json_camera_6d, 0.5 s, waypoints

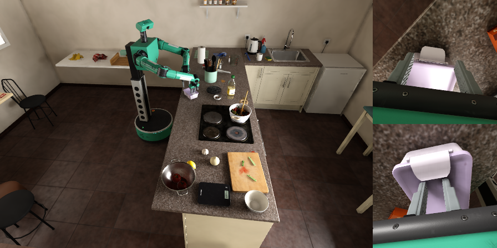R 72 -370 2312, -12 54 83, -87 34 -35, 26. L 0 -461 2395, 6 79 62, 87 -35 36, 68. Base. Camera 1305, -3 -76 -65
{"right": {"position": [0.072, -0.370, 2.312], "rotation": [0.478, 0.765, -0.432, -0.870, 0.345, -0.352], "gripper": 0.026}, "left": {"position": [0.000, -0.461, 2.395], "rotation": [-0.495, -0.513, 0.701, 0.867, -0.345, 0.359], "gripper": 0.068}, "base": [0.000, 0.000, 0.000]}

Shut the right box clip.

{"right": {"position": [0.071, -0.365, 2.316], "rotation": [0.477, 0.766, -0.431, -0.870, 0.345, -0.352], "gripper": 0.026}, "left": {"position": [-0.002, -0.425, 2.430], "rotation": [-0.483, -0.400, 0.779, 0.867, -0.345, 0.360], "gripper": 0.068}, "base": [0.000, 0.000, 0.000]}
